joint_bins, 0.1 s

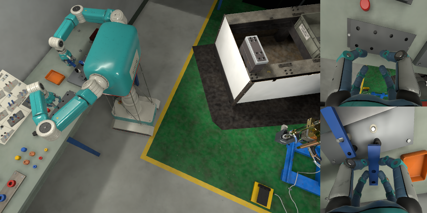R joints 83 25 -71 95 85 -92 69, 408 -17 104, 0 0 -100, 96 28 0, 27, tips 0 -20 122, 21 0 123, 0 21 122, -21 0 122. L joints 58 86 -52 127 -85 88 10, 358 344 138, 0 -1 -100, 71 -71 1, 40, tips 0 26 123, 27 0 123, 0 -27 123, -27 0 123. Torso joints 456. Base. Camera -459 717 1298, 9 -39 -92, -98 -20 -1

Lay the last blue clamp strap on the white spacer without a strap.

130 123 126 136 128 128 125 26 128 128 128 128 128 128 128 128 128 128 128 128 128 128 128 128 128 128 128 81 128 128 128 128 128 128 128 128 128 128 128 128 128 128 128 128
